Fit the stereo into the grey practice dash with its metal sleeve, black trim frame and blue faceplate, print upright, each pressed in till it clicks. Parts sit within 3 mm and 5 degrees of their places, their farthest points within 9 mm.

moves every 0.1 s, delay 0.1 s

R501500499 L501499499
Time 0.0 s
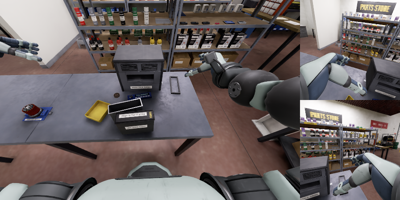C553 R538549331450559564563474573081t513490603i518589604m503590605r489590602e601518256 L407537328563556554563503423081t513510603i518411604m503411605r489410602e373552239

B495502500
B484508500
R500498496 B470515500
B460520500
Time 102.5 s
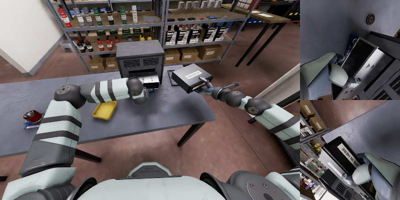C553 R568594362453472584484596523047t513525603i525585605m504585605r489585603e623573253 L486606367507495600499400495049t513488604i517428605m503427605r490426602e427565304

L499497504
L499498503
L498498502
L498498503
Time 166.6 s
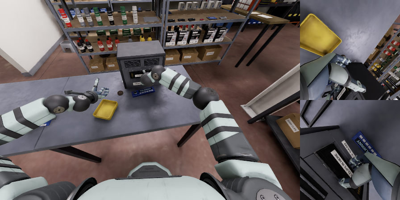C553 R488607392473503596502600497044t512512605i517568605m504569606r489568602e552574312 L425600357507486599498401486075t512505605i517420607m503416605r490416603e376567260

Rt504538487i500477495m500484496
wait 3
R501498497
R502498496
R502498494
R502497492
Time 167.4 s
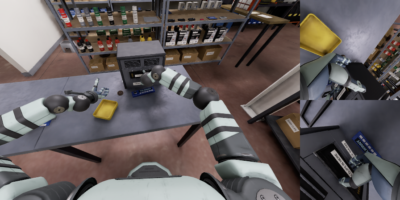C553 R488607391473503596502600497044t513512605i518568605m503569606r489568602e553574311 L425600357507486599498401486075t512505605i517419607m503416605r490416603e376567260

hold
hold
hold
R502496493
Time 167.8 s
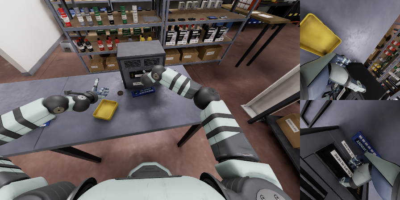C553 R488607390473503596502600497044t513512605i518569606m503569606r489566601e554574311 L425600357507486599498401486075t512505605i517419607m503416605r490416603e377567259

R502495492
hold
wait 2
R501497496t501520496i499488498m500491498r500497500
R501498499t500499500i500499500m500499500r500499500
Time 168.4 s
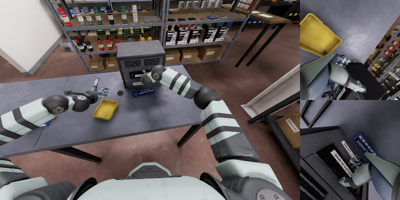C553 R488607390473504596502600497044t513513605i518569606m503569606r489567602e554574310 L425600356507486599498401486075t512505605i517419607m503416605r490416603e377567258

R501499498i500501500m500501500r500501500
R502499496r500501500
R505499486t500499500i500499500m500500499r500501500
R509498474i501500500r500502500
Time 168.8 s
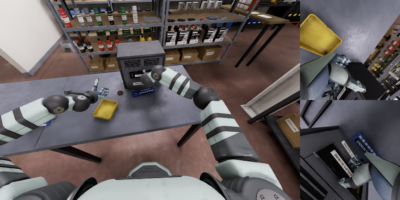C553 R488607391473503596502600497048t513511605i518572606m503572606r489567602e553574312 L425600357507486599498401486075t512505605i517418606m503416605r490416603e376567260

R516494466t500495500i500504500m500504500r500505500
R521490465t500491500i500508500m500507500r500508500
R522489471t500490500i499510500m500510500r500510500
R520490480t500494500i499506500m500506500
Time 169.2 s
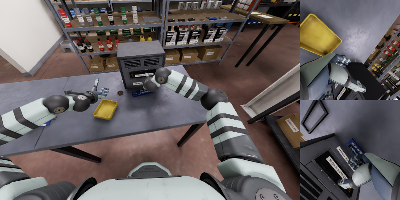C553 R493604379473503596502600497056t513507605i519575606m503575606r489572602e562575311 L425600357507486599498401486076t512505605i517418606m503416605r490416603e376567260

R512494489i499502500m500502500r501502500
R505497496i500498500m500498500
hold
Ri500497500m500498500
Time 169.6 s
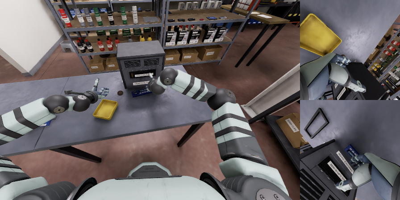C553 R498602373473503596502600497067t513501605i518580606m503580606r490578602e567574310 L425600358507486599498401486076t512505605i517418606m503416605r490416603e376567260

hold
B500494505
B500484515
B500472526
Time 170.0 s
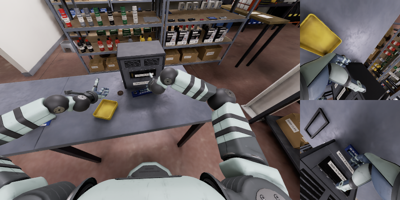C553 R499602373473503596502600497065t513500605i518578606m503578606r490578602e568574310 L425600358507486599498401486076t512505605i517418606m503416605r490416603e377567260

B500461534
B501451542
B502444550
B503439555
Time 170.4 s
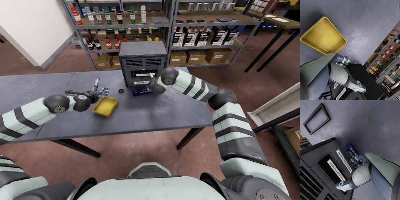C553 R499602374473503596502600497065t513500605i518578606m503578606r490578602e568574310 L426600358507486599498401486076t512505605i517418606m503416605r490416603e377567261

B503435558
B503433560
B502435559
B502437556
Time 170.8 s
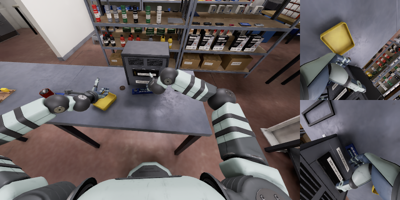C553 R499602374473503596502600497065t513500605i518578606m503578606r490578602e567574310 L425600358507486599498401486076t512505605i517418606m503416605r490416603e376567260

B502443551
B502450545
B501459537
B501468528
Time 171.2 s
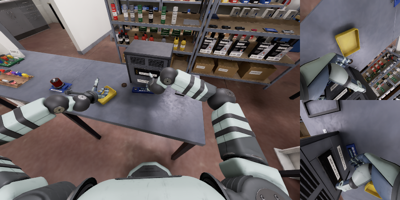C553 R498602374473503596502600497065t513500605i518578606m503578606r490578602e565574311 L424600358507486599499401486076t512505605i517418606m503416605r490416603e375567260

B500480519
B500492508
hold
hold
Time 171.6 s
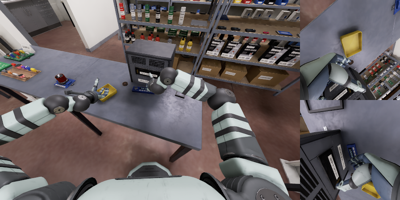C553 R498602373473503596501600497065t513500605i518578606m503578606r490578602e565574310 L424600357507486599499401486076t512505605i517417606m503416605r490416603e375567260

hold
hold
hold
R509500498501493496500t500496500i500505500m500504500r500505500 Lt500498500m500504500r500502500
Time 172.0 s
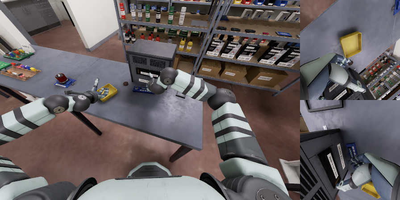C553 R499602373473503596502600497065t513500605i518578606m503578606r490578602e567574310 L425600358507486599498401486076t512505605i517417606m503416605r490416603e377567260

R515501497503485491500t500492500i500508500m500508500r500508500 L501499499500501501500t500496500i500502499m500506500r500504500
R522502495505480487500t500490498i500510498m500510499r500511500 L505499500500504505500i500505499m500506500
R525501493506476484500m500508499 L509499501500508510500t500497500i500505499r500504500
R528501492506473482500 L512500501500512515500t500497499r500504500
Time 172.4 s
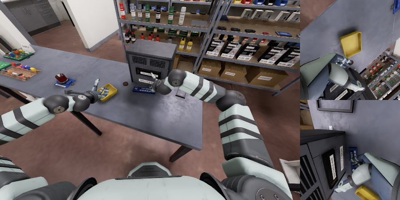C553 R503603372456504590514599502080t512493604i518586605m503585606r490586602e577574307 L426600358510486599501401486068t513502605i517421607m503421605r490419602e377567260

R529501491506473481500 L514500502501515518500i501499499
R528501491507473480500e534499480 L516500503501516520500t500498500i501500500m500502500r500501500
R527501492507473479500 L517501504501517521500m500501500
R527502493507473479500 L518501504501518521500
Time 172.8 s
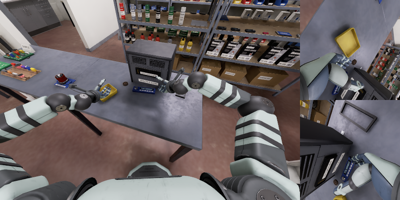C553 R514603369427514567536591521081t512490603i518589604m503590605r490590602e593573299 L431600359533492594523404483063t513498604i518423606m503423605r490423602e377566263

R527501494508473479500 L519501504502519521500
R527501496509473480500 L519502505502518521500
R526502498509474480500 L519502505503518521500
R524502501510474480500 L519502506503518521500
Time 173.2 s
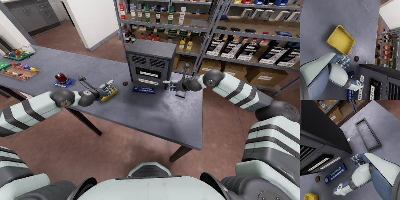C553 R525605365413533537548574547081t512490603i518589604m503590605r490590602e602569292 L440602361558504581546416472062t513498605i518424606m503424605r490423602e380564267

R523502504511474480500 L519503506503518522500
R522502507511474480500 L520503506503519521500
R520502510511474481500e495496505 L520503506504519521500
R519503511512474481500 L521503507504518521500e514495518
